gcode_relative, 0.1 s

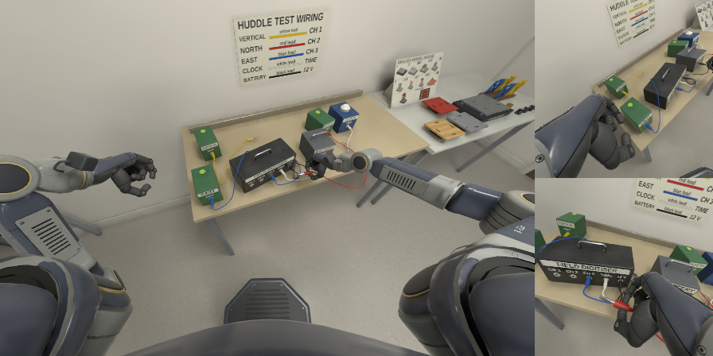R 536 -173 123, -10 41 -91, 97 23 0, 2, tips 19 34 106, 20 57 108, 6 45 62, -10 43 55, -22 42 50. L 372 299 307, 0 -34 -94, -100 0 0, 9, tips 18 -30 106, 18 -64 108, 6 -43 74, -10 -40 66, -22 -39 60. Base. Camera 105 1 700, 58 -1 -81, -2 -100 0

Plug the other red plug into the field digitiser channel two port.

T1 G91 G1 X0.0 Y0.0 Z0.0 A0.0 B0.0 C0.0 S0.0
M100 (base) -3.5 17.4 -0.5
